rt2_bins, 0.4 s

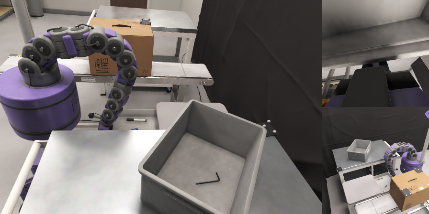R 258 -76 58, -42 3 -91, -7 -100 0, 21. Base. Camera 372 -955 1000, 20 75 -63, 98 -18 10

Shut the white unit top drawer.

0 166 126 126 128 121 128 199 128 128 128
